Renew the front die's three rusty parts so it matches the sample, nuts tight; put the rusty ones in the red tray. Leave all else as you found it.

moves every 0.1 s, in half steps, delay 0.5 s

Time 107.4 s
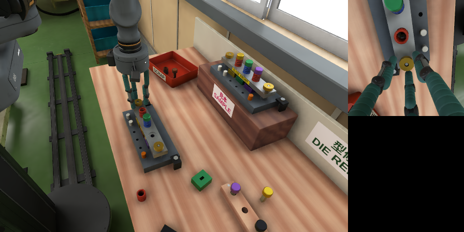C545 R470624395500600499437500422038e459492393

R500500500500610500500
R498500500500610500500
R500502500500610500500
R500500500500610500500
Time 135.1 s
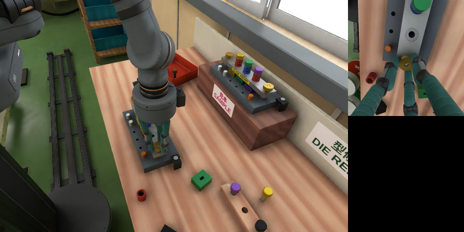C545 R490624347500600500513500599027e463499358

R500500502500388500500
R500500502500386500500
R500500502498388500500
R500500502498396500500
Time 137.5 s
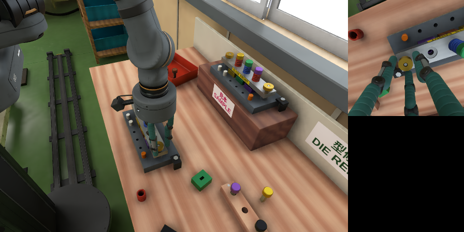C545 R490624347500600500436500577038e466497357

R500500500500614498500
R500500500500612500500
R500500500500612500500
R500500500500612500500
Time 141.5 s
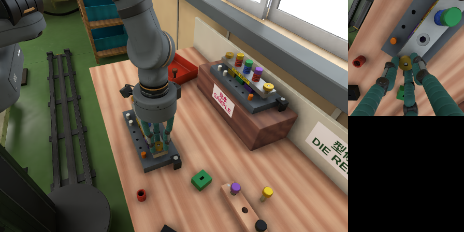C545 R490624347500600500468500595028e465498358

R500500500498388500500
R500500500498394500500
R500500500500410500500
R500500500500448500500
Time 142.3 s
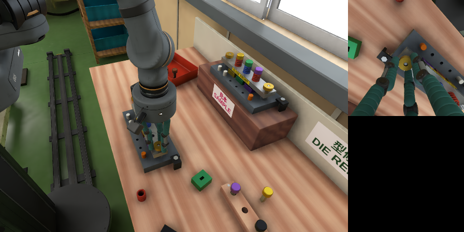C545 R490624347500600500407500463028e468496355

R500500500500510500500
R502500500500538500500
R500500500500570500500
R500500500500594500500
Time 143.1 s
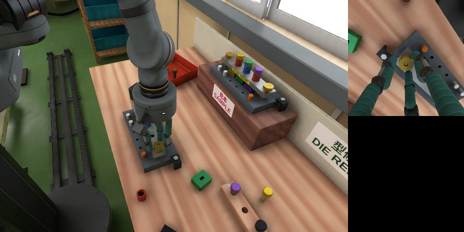C545 R490624347500600500406500466038e468496355

R500500500500614500500
R500498500500612500500
R500500500500612500500
R500500498500612500500
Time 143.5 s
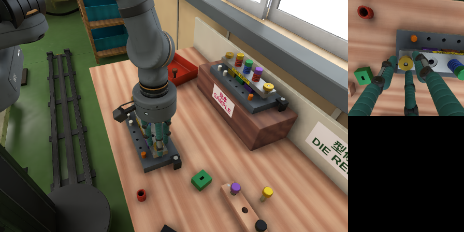C545 R490624347500600500409500542038e467497356

R500500500500612500500
R500500500500614500500
R500500502500614500500
R500500500500612498500
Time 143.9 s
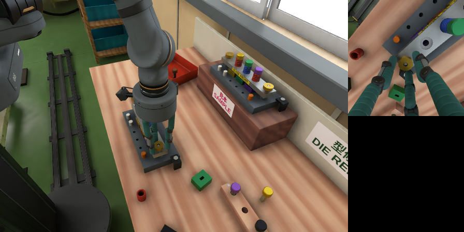C545 R490624347500600500471500596038e464498358

R500500500500612498500
R498500500500612500500
R500500500500614500500
R502500500500614500500
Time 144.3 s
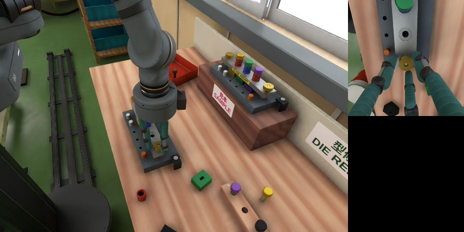C545 R490624347499600500552500585038e463499359

R500500500500612500500
R500500500500612500500
R500500500500614500500
R500500500500614500500e486508508
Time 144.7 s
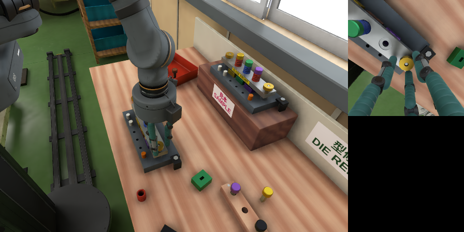C545 R490624347500600500598500519038e462500359

R500500500500610500500
R498500500500600500500
R500500500498586500484
R500500500498556500500
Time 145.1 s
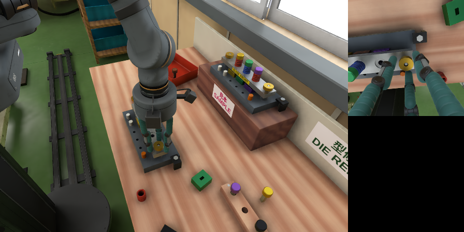C545 R490624347500600500580500440038e460501360

R500500500500524500500
hold
R500500502500492500500
R500500502500460500500
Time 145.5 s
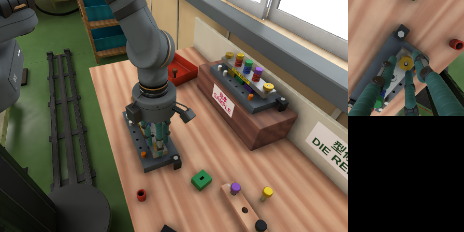C545 R490624347500600500514500401038e458503361

R500500502500426500500
R500500502500404502500
R500500502500392502500
R498500502500388500500
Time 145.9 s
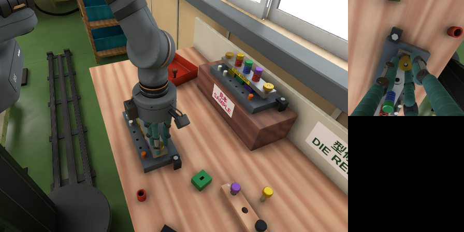C545 R490624347500600500497500400028e458503361

R498500500500386500500
R498500500500386500500
R498500500500386502500
R498500500500388502500
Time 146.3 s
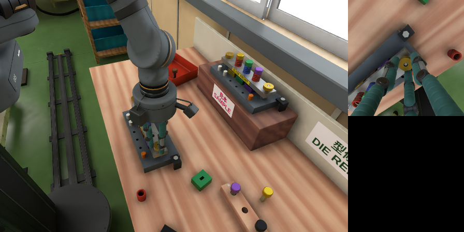C545 R490624347500600500551500414028e459502361

R498500500500388500500e504498496
R498500500500388500500
R498500500500388502500
R500500500500388502500
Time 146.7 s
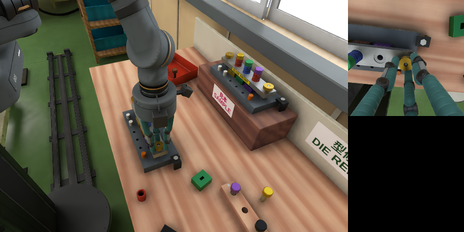C545 R490624347500600500598500481028e460501360

R500500500500386500500
R500500500500386500500
R500500500498388500500
R500500500498388500500
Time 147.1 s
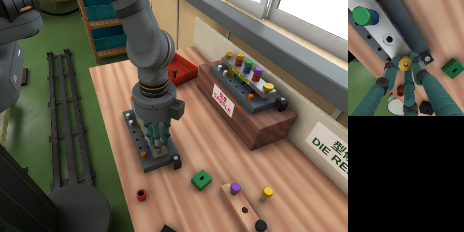C545 R490624348500600500580500560028e462500359

R500500500500388502500
R500500500500386502500e502498500
R500500500500386500500
R502500500498388500500
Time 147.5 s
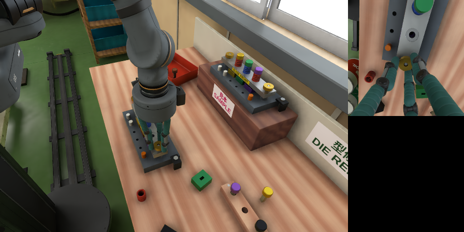C545 R490624348500600500509500600028e464499358

R502500500498388500500
R502500500500386500500
R502500500500388500500
R502500500500398500500
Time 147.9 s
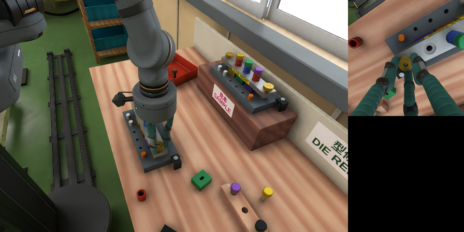C545 R490624347500600500432499573028e465498357

R502500502500410500500
R502500502500446500500
R502500502500480500500
hold
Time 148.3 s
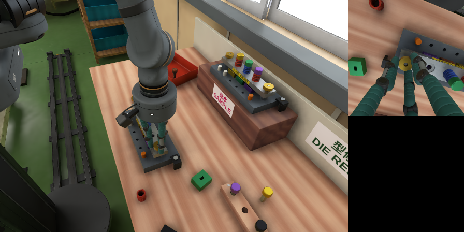C545 R490624347499600500400499499028e467497356

hold
R502500502500502500510
R502500502500510500500
R500500502500538500500
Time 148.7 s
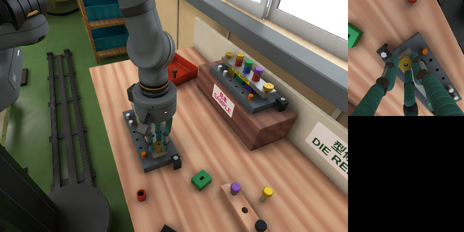C545 R490624347499600500414500449028e468496355

R498500500500570500500
R498500498500594500500
R500500498500606500500
R500500500500612500500
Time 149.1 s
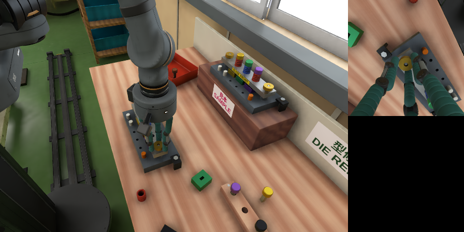C545 R490624347500600500414500449031e468496355

R500500500500614500500
R500500500500614500500
R500500500500612500500
R500500500500612500500e484506510
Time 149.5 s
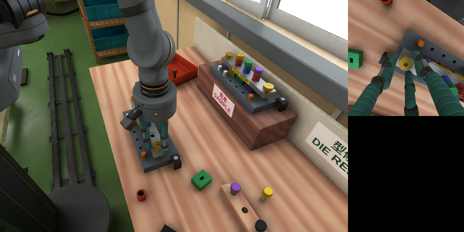C545 R490624347499600500400499502038e468496356

R500500500500612498500
R498500502500614500500
R500500500500612500500
R502500498500612500500
